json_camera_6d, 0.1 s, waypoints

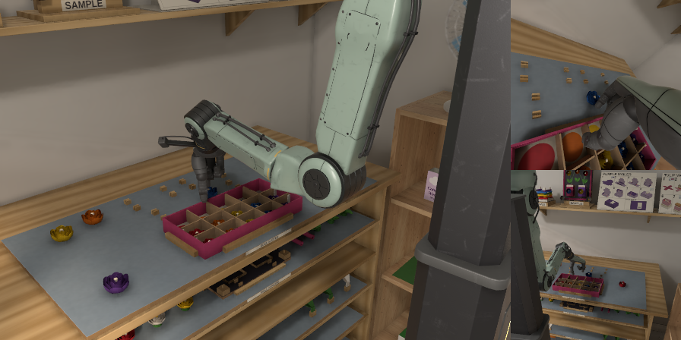R -132 49 1277, 0 92 40, 1 -40 91, 41, tips 20 15 148, 19 97 150, 8 53 90, -13 48 80. Base. Camera 1506, 0 -91 -41
{"arm": {"position": [-0.132, 0.049, 1.277], "rotation": [-1.000, 0.000, 0.008, 0.008, -0.403, 0.915], "gripper": 0.041, "thumb": [0.020, 0.015, 0.148], "index": [0.019, 0.097, 0.150], "middle": [0.008, 0.053, 0.090], "ring": [-0.013, 0.048, 0.080]}, "base": [0.000, 0.000, 0.000]}

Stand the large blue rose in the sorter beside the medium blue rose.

{"arm": {"position": [-0.128, 0.030, 1.323], "rotation": [-1.000, -0.004, 0.021, 0.021, -0.414, 0.910], "gripper": 0.042, "thumb": [0.020, 0.015, 0.148], "index": [0.020, 0.097, 0.150], "middle": [0.008, 0.053, 0.090], "ring": [-0.013, 0.048, 0.079]}, "base": [0.001, 0.000, 0.000]}
